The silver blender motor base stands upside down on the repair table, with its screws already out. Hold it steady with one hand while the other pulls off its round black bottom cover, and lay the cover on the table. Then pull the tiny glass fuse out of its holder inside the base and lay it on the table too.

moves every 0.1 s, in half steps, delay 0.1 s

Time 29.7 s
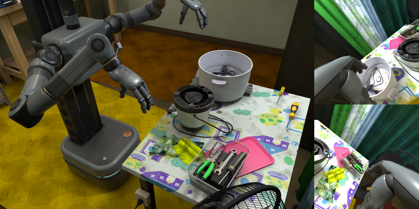C539 R468639428499600501586501449096t517487622i529606624m506607625r482607621e374640418 L530624556500600499414501551096t517513622i529394623m506393625r482393621e479633634

hold
Rt500499499i500502499
Rt500492497i501509496m500505498r500502499
Rt500484491i502516490m500514492r499510495
Rt500480488i502522485m500519487r498517489
Rt500483487m500518486r498519487
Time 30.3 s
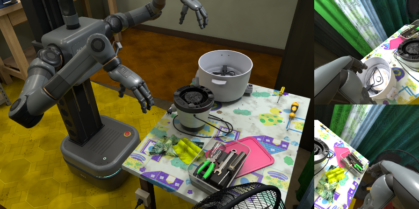C539 R468639428499600501586501449096t517476617i530616619m506615620r481612619e374640418 L530624556500600499414501551096t517513622i529394623m506393625r482393621e479633634

Ri501511490m500512489r499512490
Rr499508492
Rr499505495
hold
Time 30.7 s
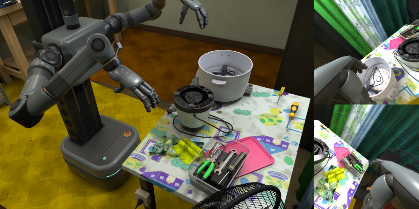C539 R468639428499600501586501449096t517464607i532630607m506630607r480628606e374640418 L530624556500600499414501551096t517513622i529394623m506393625r482393621e479633634

hold
Lr501511501
Lr504542495
Lr505563469
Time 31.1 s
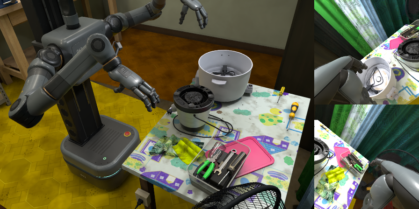C539 R468639428499600501586501449096t517463606i532630606m506631607r479631604e374640418 L530624556500600499414501551096t517513622i529394623m506393625r483407622e479633634

Lr504554450
Lr502527455
hold
Lr500501492
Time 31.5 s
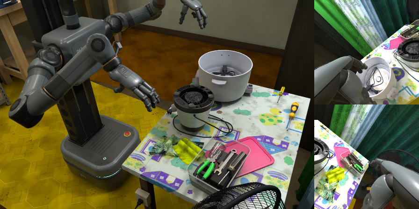C539 R468639428499600501586501449096t517463606i532630606m506631607r479631604e374640418 L530624556500600499414501551096t517513622i529394623m506393625r487460572e479633634

Lm500501500r500499495
R503502501502500499500 L499500496500502500500t500494502i499506501m500506500r500499496
R505504502506500498500 L498502490500506500500t500489502i499511501m500512500
R513510506512500493500 L500508478497514499500t500488502i499511501m500512500
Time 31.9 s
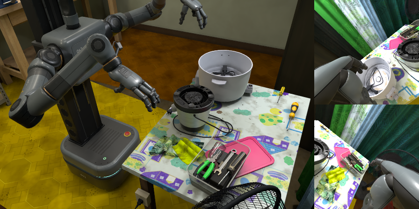C539 R469640428500600502586501449096t517463606i532630606m506631607r479631604e374641419 L530624555500600499415501553092t517508623i528400625m506399625r487460567e480633633

R523518508520500490500 L500512466497522499500t500489500i499512500m500512500
R530524512525500488500 L498514456497528499500t500490500i499512500m500512500
R536528514530498484500 L497516448497534499500t500491500i499511500m500512500
R538530515531498481500 L497518443497536499500t500489500i499511500m500512500
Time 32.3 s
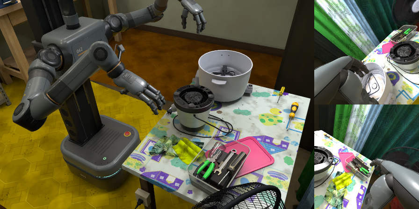C539 R476644431509597521587502450096t517463606i532630606m506631607r479631604e375647420 L529627546501600497428502569064t517495624i527415625m506414625r487460567e483636629

R539532517532500483500 L496518441497536499500t500489500i499510500m500511500
R539530517534500482500 L496518441496538500500t500491500i500505500m500505500
R539532517534500482500 L497518443495538498500t500502500i500501500m500501500
R538532515532498483500 L497518443497536497500t500488498i499508499m500507498r500500498
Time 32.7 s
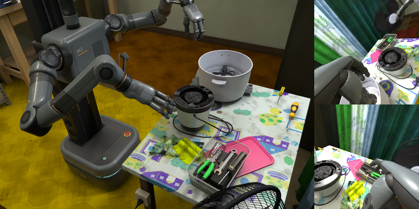C539 R485651436521587544587504451096t517463606i532630606m506631607r479631604e376658423 L529631533501600495450505587045t517485624i526423625m506423625r487460567e488640621

R538532515532498483500 L497518443497536499500t500499500i500502500m500502500r500501500
R539532517532500483500 L497518443496536500500t500496500r500501500
R539534517532500483500 L499518442496536500500r500500501
R539534517532500483500 L499518442497536497500
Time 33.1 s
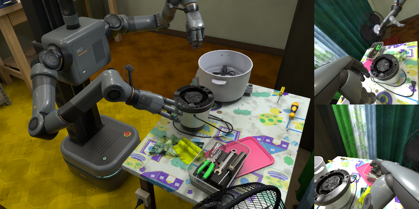C539 R494657440530571564588505453096t517463606i532630606m506631607r479631604e378668428 L528635520500600493476507597040t517482624i526425625m506425625r487460567e492644611

R539534517531500481500 L497518443497536497500
R535542518530500484500 L496518446496536500500
R532554522525500488500 L496520446496536500500
R527570524516500492500 L496524452497530499500
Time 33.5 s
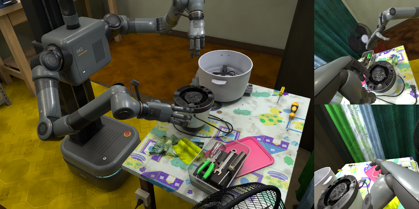C539 R502666445537551578589505454096t517463606i532630606m506631607r479631604e380678435 L528640508499600490504510599040t517482624i526425625m506425625r487460567e495645600

R520584524509500494500 L494528462497522499500
R517588528 L490534474497514499500
R517582532 L489542483
R516572535 L487544488
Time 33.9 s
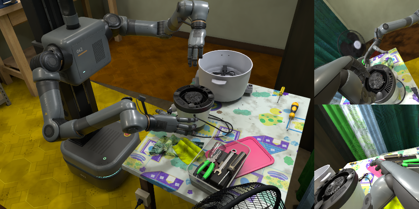C539 R506684451538547580589505455096t517463606i532630606m506631607r479631604e380686441 L526647501499599490515511598040t517482624i526425625m506425625r487460567e495649595

R515554533 L487546490500500500500
R511536528 L488542492
R507520519 L488538492
R504510509 L491528495
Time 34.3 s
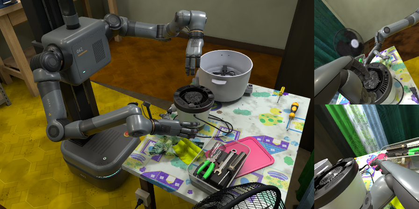C539 R509693457538547580589504455096t517463606i532630606m506631607r479631604e381689445 L523657499499599490515510598040t517482624i526425625m506425625r487460567e494654597

L495518498
R500500500 L497510499
hold
hold
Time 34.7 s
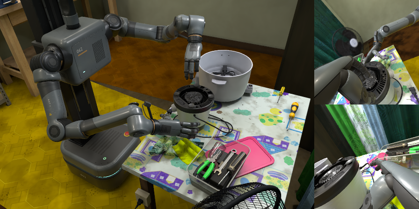C539 R509694457538547580589505454096t517463606i532630606m506631607r479631604e381689445 L523659499499599490515511598040t517482624i526425625m506425625r487460567e493655597

R501500502 L500500500
R506506504
R514512509 L502504499
R526524518 L506508500
R535534523t500501501i500498502m500498502r500498502 L509512501
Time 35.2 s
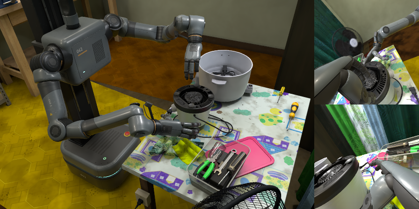C539 R511696459538547580589505454096t517463606i532630606m506631607r479631604e384689447 L523660499499599490515510598040t517482624i526425625m506425625r487460567e493656597

R537536528t500503503m500499501 L511514500
R535530529t500501501m500499502 L512516497
R527522530t500504503i500497502 L512516497
R520512529t500501500i500497503m500499502r500498502 L513516499
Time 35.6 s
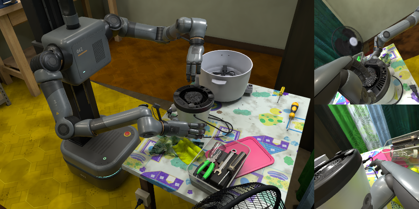C539 R519703465538547580589505455096t517465608i532628608m506630609r480629605e390690451 L526663498498599490515510598040t517482624i526425625m506425625r487460567e493657597

R513506523t500504505i499492507m500493506r501492506 L511516500
R507502512t500509507i499489509m500488509r501488510 L511516500
R502500506t500512509i500495503m500496502r501492506 L510514498
Rt500516508i500491503m500495501r501495504 L508512499
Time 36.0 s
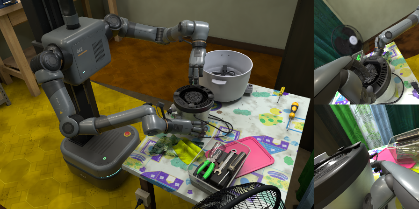C539 R521704469538547580589505454096t517471613i531620616m506622616r481621613e392691453 L528667498498599490515511598040t517482624i526425625m506425625r487460567e493657596

Rt500509505i500497501m500500499r500498501 L506508500
Rt501504502i500498501r500497502 L504506500
Rt501501501i500502500
R502500499
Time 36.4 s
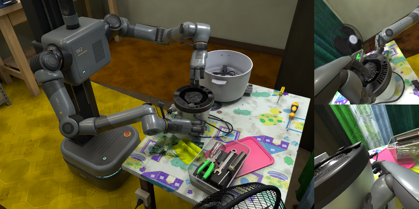C539 R521704469538547580589504455096t516477617i530615617m506621615r481617615e392691453 L529668498499599490515510598040t517482624i526425625m506425625r487460567e493658596

hold
R500500500t501500499i500499501m500496504r500501500
hold
Rt502499498
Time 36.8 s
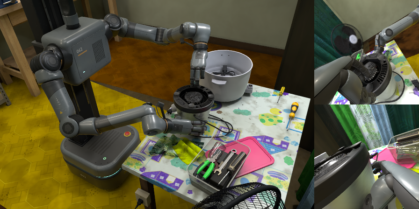C539 R521704469538547580589504455096t516477617i530616617m506618618r481617616e392691453 L529669498499599490515510598040t517482624i526425625m506425625r487460567e493658596

Rt502501498 L500500500
hold
R502498499t501496498i500503498m500503498r500503498
Rt501489496i501505496m500505496r499505496
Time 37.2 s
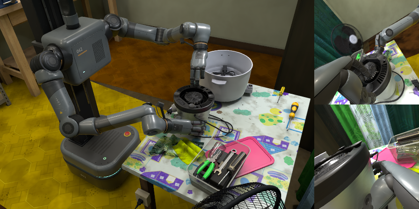C539 R521704469538547580589504455096t517481617i530616617m506617619r481617616e392691453 L529668498499599490515510598040t517482624i526425625m506425625r487460567e493658596

R502498499t501487495
Rm500503498
Rt499499499
R501500502t499502502
Rt499503502
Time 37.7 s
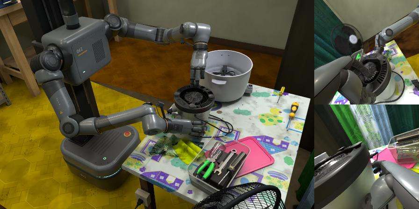C539 R521704469538547580589504454096t517469612i531621614m506622615r480622612e392691453 L529669498499599490515510598040t517482624i526425625m506425625r487460567e493658596

R501502504
R504502505t500497498i500499501m500497502r500496502
R504502505i500497503m500495504r501494504
R501500504i500496503m500495504
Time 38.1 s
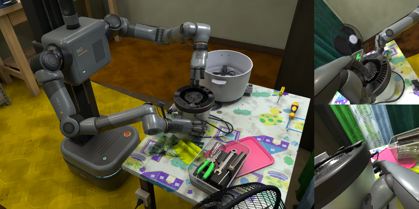C539 R522704470538547580589505454096t517471614i531621614m506622616r481621612e392691453 L529669498499599490515510598040t517482624i526425625m506425625r487460567e493658596

Ri499495503m500495503r500496503
Rt500501501i500498501m500499500r500496502
Rt500506504i500498501m500499500r500496502
hold
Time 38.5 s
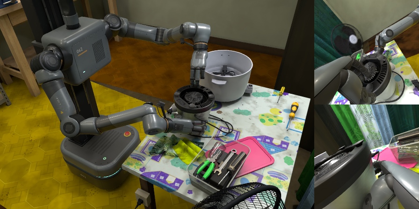C539 R522704470538547580589504455096t517471615i530616617m506616619r481614617e392691453 L529669498499599490515510598040t517482624i526425625m506425625r487460567e493658596

Rt500504502i500498501m500499500
Rt500499499r500499501
Rt500505501i499490505m500492504r500497502
Rt500509503i499490506r501492503
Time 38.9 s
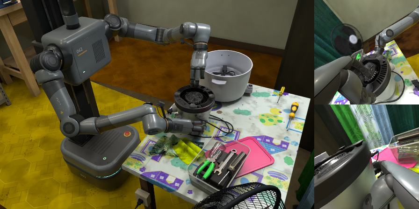C539 R522704470538547580589504454096t517476617i530616617m506615619r481612618e392691453 L529669498499599490515510598040t517482624i526425625m506425625r487460567e493658596

Ri499491505
hold
Rt501506502i500494502m500499501r500499501
hold
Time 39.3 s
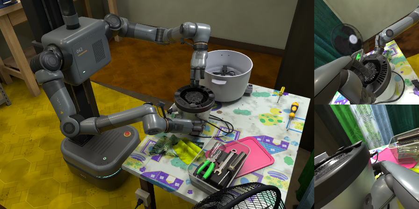C539 R522704470539547579589505454096t516480618i530613620m506608623r482605621e392691453 L529669498499599490515510598040t517482624i526425625m506425625r487460567e493658596

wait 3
Ri499493503
hold
hold
R501498502
Rt501502501
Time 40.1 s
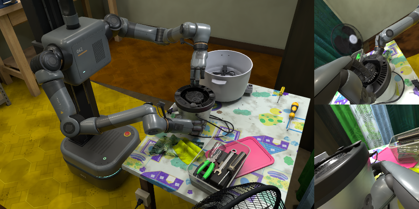C539 R522704470538547580589505454096t516481618i530613620m506608624r482605621e392691453 L529669498499599490515510598040t517482624i526425625m506425625r487460567e493658596

Rt501501500i500495502m500501500 L501502502
Rt501500500 L503506503
Ri500496502 L506512504
Rt501500500 L506518504
L503520503
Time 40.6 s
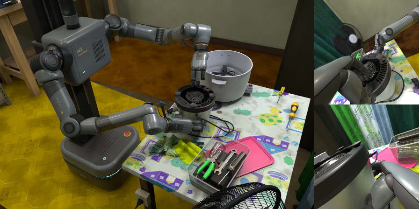C539 R522704470538547579589505454096t516480618i530613620m506608624r482605621e392691453 L531671499498599490515510598040t517482624i526425625m506425625r487460567e492659596

Rt501500500 L501520502
L501518502
L500514500
Ri500497501 L500508500
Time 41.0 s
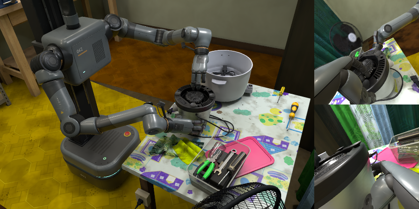C539 R522704470538547579589505454096t516480618i530613620m506608624r482605621e392691453 L531675499498599490515510598040t517482624i526425625m506425625r487460567e492660597

Rm500501500
hold
Lt500496500i500503500m500503500
Ri500498501 Lt500490500i499509500m500508500
Lt500487500i499512500m500512500
Lt500491500m500503500
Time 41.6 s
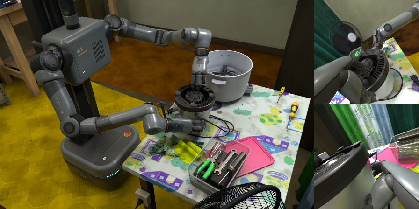C539 R522704470538547580589505454096t516480618i530613620m506609624r482605621e392691453 L531676499499599490515511598031t517476624i526429625m506428625r487460567e491661597

L499500503t501490497i500505498m500505498r500500499
Lt503473489i499512495m500512494r500500497
Lt505459479i498521491m500520490
Lm500521490r500500497
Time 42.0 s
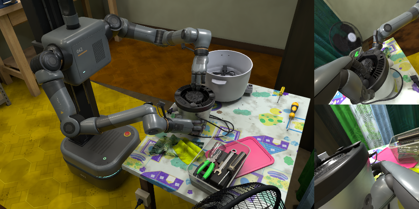C539 R522704470538547580589505454096t516480618i530613620m506609624r482605621e392691453 L531676499498599490515510598026t517473623i526431625m506430625r487460565e491661597

Lt506458480i498524492m500523490r500500497
Lt506459480r500500497
Lr500500497
Lr500500497
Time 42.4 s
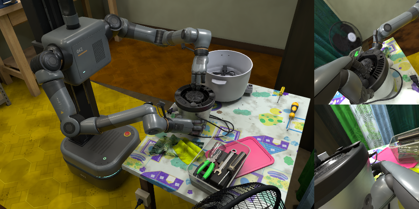C539 R522704470538547580589505454096t517480618i530612620m506609624r482605621e392691453 L531676499499599490515510598025t516473623i525431624m506430624r487460561e491661597

hold
Lr500499497
hold
L500496500
L500494500
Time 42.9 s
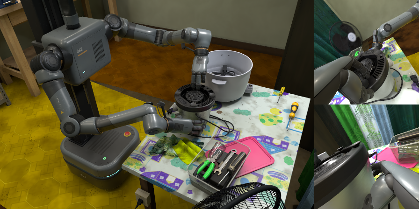C539 R522704470538547580589505454096t517480618i530612620m506609624r482605621e392691453 L531676499498599490515510598025t516473623i525431624m506430624r487459558e491660597

L500486500t507458480r500499499
L498476501
L498462501
L500452500
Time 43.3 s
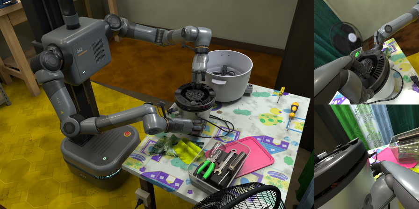C539 R522704470538547580589505454096t517480618i530612621m506609624r482605621e392691453 L531672499499599490515510598025t516473623i525431625m506430624r487458557e492659596

L500456500
L500468500
L500482500
hold
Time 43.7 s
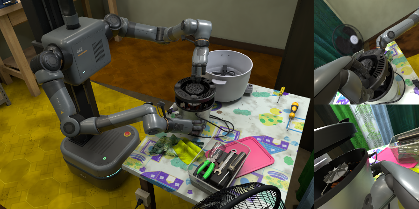C539 R522704470538547580589505454096t517480618i530612621m506609624r482605621e392691453 L531664499499599490515510598025t516473623i525431625m506431624r487458557e494655595

hold
R499498498m500501499
R498498494t500496498i500504497m500506496r499507496
R494494485t500488494i501512491m500514490r499513493 L497498499
R487488473t500484489i502517487m500520485r498522486 L494498496498498501500
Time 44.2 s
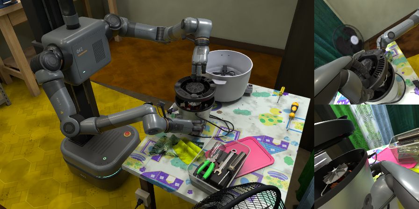C539 R522704469538547580589505454096t517478617i530613620m506612622r482608620e392691453 L531664499499599490515510598025t516473623i525431625m506431624r486458557e494655595

R481482456500502500500t500488491i502515488 L484498487498494501500
R475476441498504501500r499510492 L473498476500490500500
R469470431496510501500t500498497r499506494 L457500461500484500500
R462466425495516504500m500501499 L444500449500480500500
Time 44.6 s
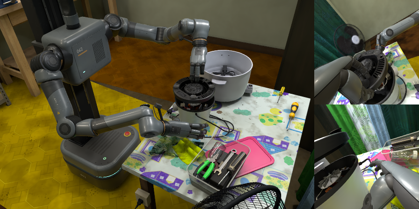C539 R517700459540548578588504452096t517464607i532629607m506630608r480627607e387689448 L527663495499599490509510599025t516473623i525431625m506431624r486458557e493657594

R458462420493522505500 L435498444500478500500t508458480m500522491r500499500
R455460417493524505500 L432498443499476498500
R452460416493522505500 L432500441497474499500
R451462414493522505500 L432500441498474501500
